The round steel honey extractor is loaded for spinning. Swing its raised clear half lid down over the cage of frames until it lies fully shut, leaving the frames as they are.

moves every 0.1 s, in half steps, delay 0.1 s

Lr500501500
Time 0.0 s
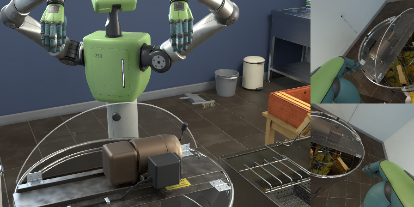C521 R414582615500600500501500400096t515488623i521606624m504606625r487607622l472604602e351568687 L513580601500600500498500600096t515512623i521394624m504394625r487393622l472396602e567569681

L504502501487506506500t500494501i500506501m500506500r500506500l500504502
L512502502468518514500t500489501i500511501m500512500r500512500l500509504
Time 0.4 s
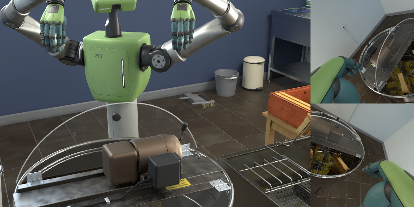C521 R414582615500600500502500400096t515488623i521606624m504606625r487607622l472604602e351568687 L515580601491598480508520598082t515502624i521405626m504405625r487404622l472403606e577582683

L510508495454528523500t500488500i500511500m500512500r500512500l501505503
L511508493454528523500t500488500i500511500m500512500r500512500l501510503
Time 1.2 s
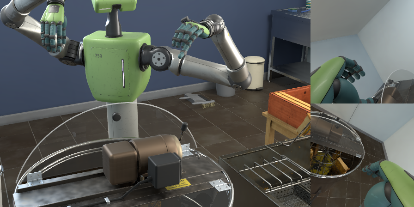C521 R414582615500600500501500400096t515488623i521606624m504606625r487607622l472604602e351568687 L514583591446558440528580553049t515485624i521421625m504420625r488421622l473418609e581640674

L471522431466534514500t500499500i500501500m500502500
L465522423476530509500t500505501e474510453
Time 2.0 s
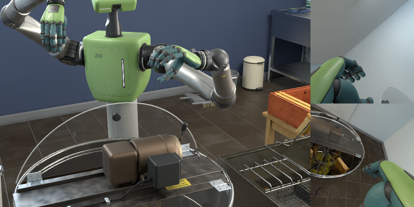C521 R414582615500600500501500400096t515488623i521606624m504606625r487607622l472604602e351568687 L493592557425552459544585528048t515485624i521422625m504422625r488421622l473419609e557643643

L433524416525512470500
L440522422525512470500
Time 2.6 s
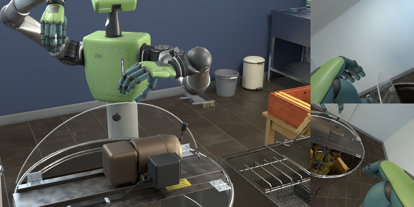C521 R414582615500600500501500400096t515488623i521606624m504606625r487607622l472604602e351568687 L476600537438577486569563536048t515485624i521422625m504422625r488421622l473419609e527618624

L488510485
L499504496501500498500
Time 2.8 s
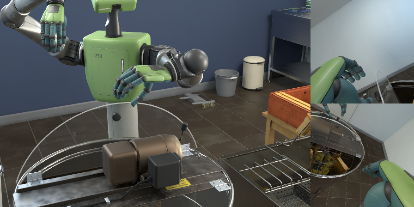C521 R413582615500600500501500400096t515488623i521606624m504606625r487607622l472604602e351568687 L474602536439579489572560535048t515485624i521422625m504422625r488421622l473419609e522613623

L503502499
hold
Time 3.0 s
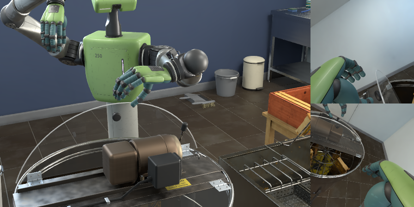C521 R414582615500600500501500400096t515488623i521606624m504606625r487607622l472604602e351568687 L474602535439579489572560535048t515485624i521422625m504422625r488421622l473419609e522613623

L496512501t500499500r500503500l500503500
L489536502500498500500t500493500i500503500m500501500
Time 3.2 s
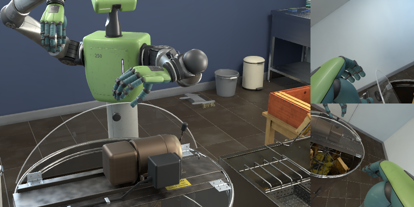C521 R414582615500600500501500400096t515488623i521606624m504606625r487607622l472604602e351568687 L474603536439579488572560535048t515485624i521422625m504422625r488421622l473419609e523614623

L480554502t500498500i500501500r500501500
L477556500500498500500t500495500i500504500m500505500r500504500l500504500
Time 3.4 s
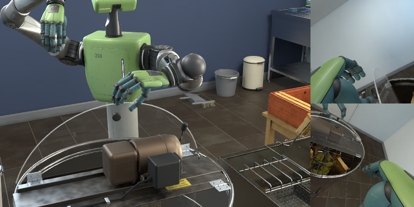C521 R414582615500600500501500400096t515488623i521606624m504606625r487607622l472604602e351568687 L472609536440579488572560536043t515481624i521424625m504423625r488423622l473422609e525621623

L477544500t500496500i500504500r500505500l500505500
L481530500i500504500m500505500r500505500l500505500e506522502
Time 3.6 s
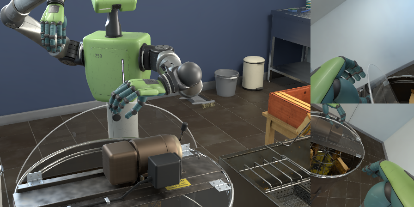C521 R414582615500600500501500400096t515488623i521606624m504606625r487607622l472604602e351568687 L469614536440579488571560536038t515479624i521426625m504426625r488426622l473425609e525625623

L488518498t500496500i500504500m500505500r500505500l500505500
L494508498t500496500i500504500m500505500r500505500l500505500
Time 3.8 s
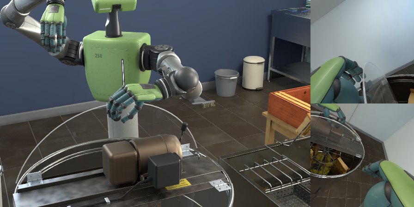C521 R414582615500600500501500400096t515488623i521606624m504606625r487607622l472604602e351568687 L468616536440579488571560536034t515477624i521429625m504429625r488429622l473428609e526626623

Lt500496500i500504500m500505500r500505500l500505500
Lt500496500i500504500m500505500r500505500l500505500
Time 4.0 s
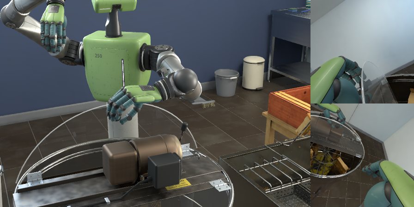C521 R414582615500600500501500400096t515488623i521606624m504606625r487607622l472604602e351568687 L467616535440579488571560536028t515475624i521431625m504432625r488432622l473431609e525626623

Lt500496500i500504500m500505500r500505500l500505500
Lt500496500i500504500m500505500r500505500l500505500
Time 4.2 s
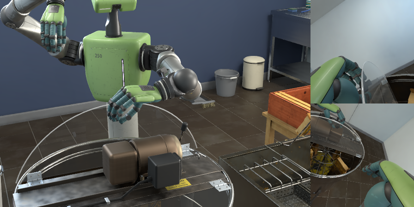C521 R414582615500600500501500400096t515488623i521606624m504606625r487607622l472604602e351568687 L467616535440579488571560536023t515473624i521434625m504435625r488436622l473434609e525626623

Lt500496500i500504500m500505500r500505500l500505500
Lt499500500i500504500m500505500r500505500l500505500
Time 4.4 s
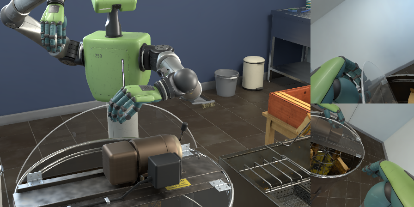C521 R414582615500600500501500400096t515488623i521606624m504606625r487607622l472604602e351568687 L467616535440579488571560536020t515471625i521435625m504438625r488439622l472437609e525626623

Li500499500m500505500r500505500l500505500
Lm500505500r500505500l500505500
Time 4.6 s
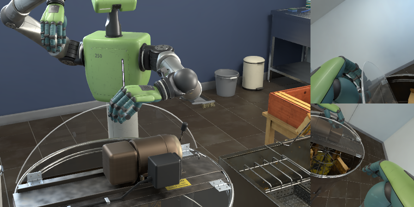C521 R414582615500600500501500400096t515488623i521606624m504606625r487607622l472604602e351568687 L467616535440579488571560536019t515472625i521436625m504440626r488442622l472440609e525626623

Lm500506500r500505500l500505500
L497500508496502499500m500506500r500505500l500505500
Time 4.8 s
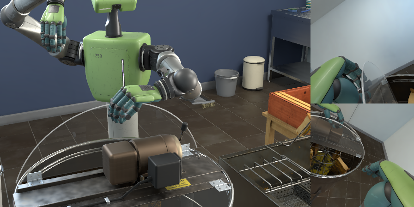C521 R414582615500600500501500400096t515488623i521606624m504606625r487607622l472604602e351568687 L467616535440579488571560536018t515472625i521434625m504443626r488445622l472444609e525626623

L490496524491506497500m500506499r500504500
L482496547485510493500t501493499i500503500m500502499r500499500l500498500
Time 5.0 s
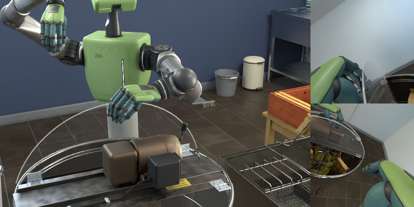C521 R414582615500600500501500400096t515488623i521606624m504606625r487607622l472604602e351568687 L466616538440579486573561533017t515472625i521434625m504447626r488448622l472446609e527628624

L473500567479514488500t501488497i500506499m500502498
L467506578473518487500t501487497l500498500
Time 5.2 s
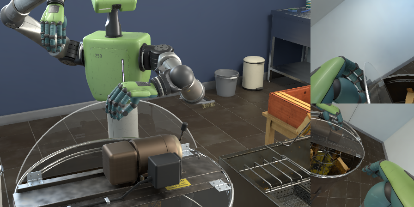C521 R414582615500600500501500400096t515488623i521606624m504606625r487607622l472604602e351568687 L464616544443580483577560524013t515469624i521434626m504447625r488446622l472444609e531633626

L464514581474518485500t501488497i499508498m500502499
L465522579474518483500t501487496i499510497m500502499
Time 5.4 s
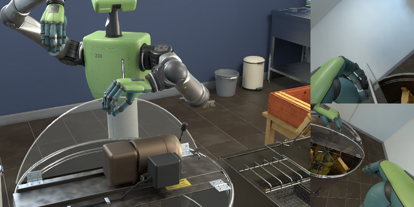C521 R414582615500600500501500400096t515488623i521606624m504606625r487607622l472604602e351568687 L460617553447582478581557513011t515467624i521434626m504448624r488446622l472444609e535637628

L465532577475518479500t502485495i499511496e532520519
L465540573476516477500t502483494i499513496m500502499e530516517
